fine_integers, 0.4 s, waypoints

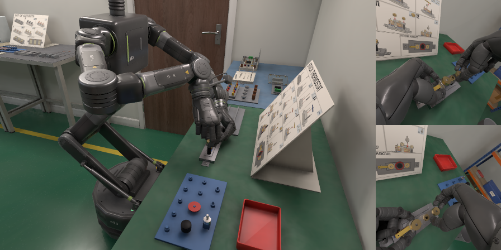R 509 -326 67, 1 0 -100, 54 -84 0, 24, tips 14 27 125, 24 66 126, 6 66 126, -10 40 62, -21 40 56. L 513 -266 34, -32 -82 -47, -93 36 0, 5, tips 16 -32 124, 15 -61 125, 7 -44 65, -10 -42 57, -21 -41 52. Base. Camera 628 -962 491, -25 83 -50, 95 30 1
50893,-32611,6696,30121,8887,138,2370,1436,2715,12472,2403,6599,12578,622,6572,12561,-956,4037,6207,-2105,3961,5583,51327,-26560,3390,12126,-17701,7324,546,1576,-3214,12425,1545,-6108,12506,671,-4412,6470,-1000,-4241,5740,-2150,-4090,5234,0,0,0

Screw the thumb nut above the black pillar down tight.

50963,-32590,6775,29692,10277,132,2386,1490,2731,12471,2398,6588,12576,618,6519,12578,-953,4030,6559,-2125,3911,5950,51357,-26554,3426,12116,-17701,7304,0,1642,-4070,12188,1567,-5664,12385,664,-4420,6471,-1009,-4265,5725,-2109,-4090,5231,-12,13,-1
